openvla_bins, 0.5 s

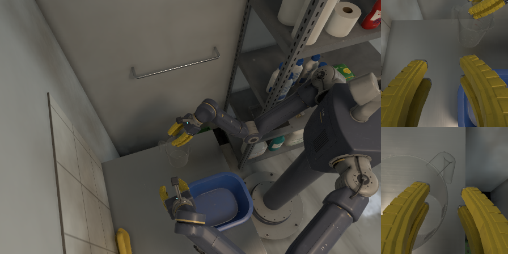R -85 61 1316, -69 58 43, -32 -78 54, 41. L -71 229 1011, -29 -23 93, 91 -37 19, 41. Camera 1297, 1 -50 -87

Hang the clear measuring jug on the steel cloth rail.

128 128 128 128 128 128 2 128 128 128 128 128 128 93
